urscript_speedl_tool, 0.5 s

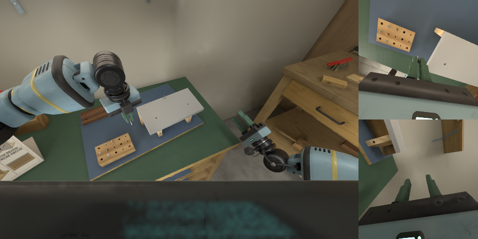R 249 429 375, -51 -19 84, 9 -98 -17, 40. L -190 388 330, -6 100 7, 78 0 62, 6. Base. Head 0 50. Camera 583, 0 77 64, 100 0 0

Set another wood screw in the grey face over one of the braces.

speedl(in_tool([0.000, 0.000, 0.000, 0.00, 0.00, 0.00]), a=5) # right
rq_move(163) # right
speedl(in_tool([-0.040, 0.178, 0.006, 0.03, 0.16, 1.12]), a=5) # left
rq_move(246) # left
set_base([0.000, 0.000, 0.000])
set_head([0.00, 0.00])
